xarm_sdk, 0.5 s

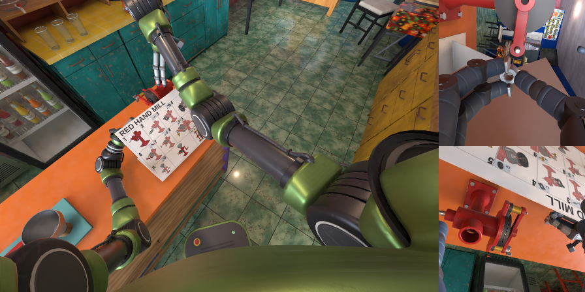R 722 51 349, -9 8 -99, -93 34 11, 126, tips 0 -75 146, 12 74 147, -12 74 147. L 648 208 168, 67 -74 -8, 8 -4 100, 4, tips 0 11 144, 12 -13 146, -12 -9 145. Base. Camera 100 -13 782, 49 -12 -87, -23 -97 0
right.set_servo_cartesian([722.5, 50.6, 348.8, 173.5, 2.7, -110.5])
right.set_gripper_position(850)
right.move_thumb(0.0, -74.9, 145.6)
right.move_index(11.5, 73.6, 146.7)
right.move_middle(-11.5, 73.6, 146.7)
left.set_servo_cartesian([648.5, 208.1, 168.5, 94.8, 2.1, 42.4])
left.set_gripper_position(30)
left.move_thumb(0.0, 10.7, 143.6)
left.move_index(11.5, -13.0, 146.0)
left.move_middle(-11.5, -8.6, 145.3)
base.move(0.0, 0.0, 0.0)

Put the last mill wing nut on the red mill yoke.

right.set_servo_cartesian([722.1, 50.4, 348.9, 173.4, 2.7, -110.5])
left.set_servo_cartesian([689.2, 167.7, 171.6, 90.2, 0.2, 41.4])
left.set_gripper_position(0)
left.move_thumb(0.0, -10.1, 132.7)
left.move_index(11.5, 8.8, 135.1)
left.move_middle(-11.5, 7.3, 137.5)
